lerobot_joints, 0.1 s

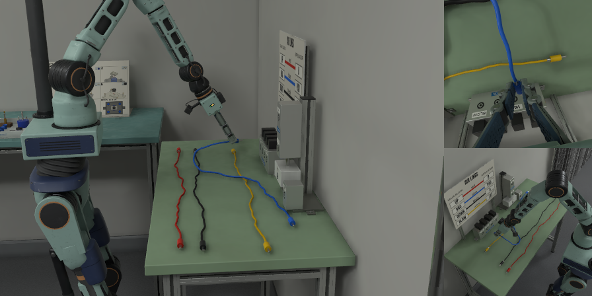R joints -37 35 -20 121 -3 -2 25, 553 145 956, 50 1 -87, -1 100 0, 14. Torso joints 440. Base. Camera 225 -1653 1469, 15 94 -29, 99 -16 -1
{"j1.pos": -37.3, "j2.pos": 34.6, "j3.pos": -19.7, "j4.pos": 121.1, "j5.pos": -2.6, "j6.pos": -2.1, "j7.pos": 25.4, "grip.pos": 10, "t1.pos": 440.5, "forward.pos": 0.0, "left.pos": 0.0, "turn_left.pos": 0.0}

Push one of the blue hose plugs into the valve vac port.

{"j1.pos": -37.5, "j2.pos": 41.3, "j3.pos": -21.6, "j4.pos": 115.1, "j5.pos": 0.5, "j6.pos": -1.3, "j7.pos": 27.9, "grip.pos": 0, "t1.pos": 440.5, "forward.pos": -0.2, "left.pos": -0.1, "turn_left.pos": 0.0}
